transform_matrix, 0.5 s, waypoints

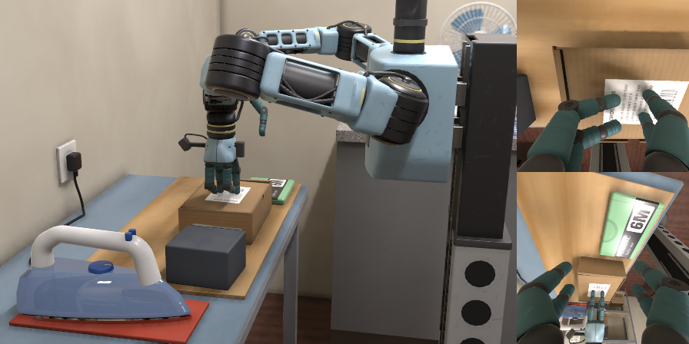R 448 -240 173, -8 40 -91, -98 -19 0, 84, tips 18 -50 131, 19 50 131, -19 50 131, -19 -51 131. L 424 49 91, 0 -1 -100, 1 -100 1, 32, tips 18 62 131, 19 13 116, -19 16 113, -19 62 131. Base. Camera 55 1426 561, 20 -94 -28, -98 -21 0
right matrix: 0.175 -0.982 -0.078 0.448 -0.897 -0.191 0.399 -0.240 -0.407 0.000 -0.914 0.173; gripper: 0.084; thumb: 0.018 -0.050 0.131; index: 0.019 0.050 0.131; middle: -0.019 0.050 0.131; ring: -0.019 -0.051 0.131
left matrix: 1.000 0.015 0.005 0.424 0.015 -1.000 -0.009 0.049 0.004 0.009 -1.000 0.091; gripper: 0.032; thumb: 0.018 0.062 0.131; index: 0.019 0.013 0.116; middle: -0.019 0.016 0.113; ring: -0.019 0.062 0.131
base: 0.000 0.000 0.000

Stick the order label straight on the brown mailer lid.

right matrix: 0.174 -0.982 -0.078 0.448 -0.897 -0.191 0.400 -0.241 -0.407 0.000 -0.913 0.172; middle: -0.019 0.051 0.131; ring: -0.019 -0.050 0.130
left matrix: 1.000 0.015 0.003 0.424 0.015 -1.000 -0.005 0.086 0.003 0.005 -1.000 0.097; gripper: 0.031; thumb: 0.018 0.060 0.131; ring: -0.019 0.061 0.131
